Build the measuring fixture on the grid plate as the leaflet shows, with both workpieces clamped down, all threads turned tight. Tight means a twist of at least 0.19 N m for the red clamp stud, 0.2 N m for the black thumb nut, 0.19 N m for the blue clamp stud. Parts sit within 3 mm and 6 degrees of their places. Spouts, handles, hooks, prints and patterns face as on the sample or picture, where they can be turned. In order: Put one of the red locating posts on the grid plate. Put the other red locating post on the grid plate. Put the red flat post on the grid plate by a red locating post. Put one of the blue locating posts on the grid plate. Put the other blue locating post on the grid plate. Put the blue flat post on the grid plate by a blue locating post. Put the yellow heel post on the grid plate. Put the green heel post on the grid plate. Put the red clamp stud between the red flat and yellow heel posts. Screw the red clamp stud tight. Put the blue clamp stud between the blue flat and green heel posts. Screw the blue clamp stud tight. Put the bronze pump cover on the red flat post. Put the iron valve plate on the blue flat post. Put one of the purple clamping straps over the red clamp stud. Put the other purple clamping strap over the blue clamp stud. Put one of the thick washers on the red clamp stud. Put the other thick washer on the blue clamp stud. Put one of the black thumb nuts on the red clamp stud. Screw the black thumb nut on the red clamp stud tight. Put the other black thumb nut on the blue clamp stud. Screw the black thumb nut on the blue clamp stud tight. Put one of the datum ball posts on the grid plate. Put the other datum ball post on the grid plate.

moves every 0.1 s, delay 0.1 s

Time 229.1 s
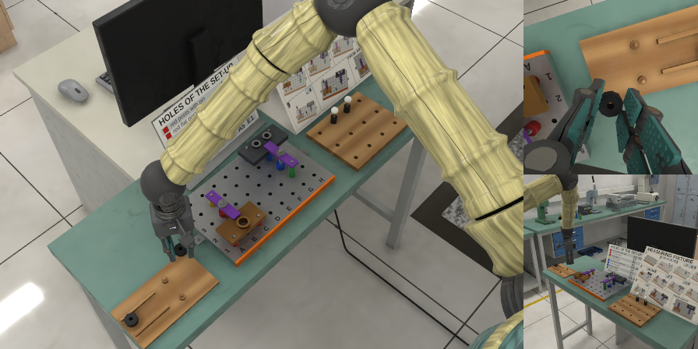C553 R442780417501600500403501475026e524639436

R527489542501487499500e541502523
R527490544501487499500
R527492542500487500500
R525493539500487500500
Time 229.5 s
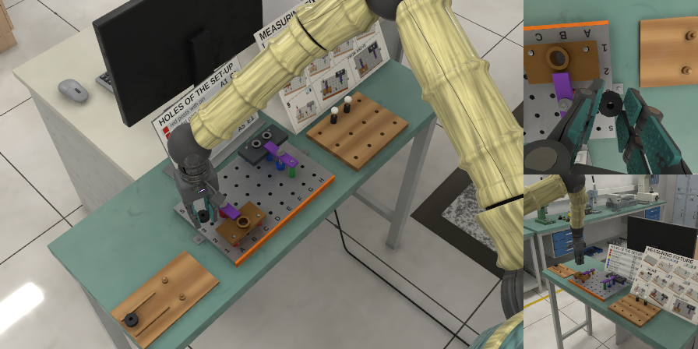C553 R454775436501600500410501456026e543640447

R520496532501490500500e530507513
R515501524501493500500
R508506512501496499500
R502508504
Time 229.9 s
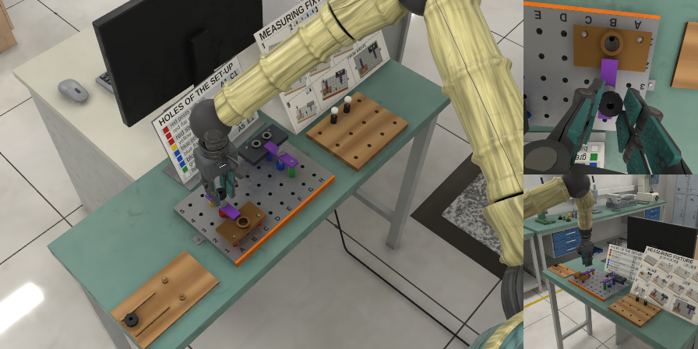C553 R463775449500600500417500444026e557643453

R499505500
hold
hold
hold
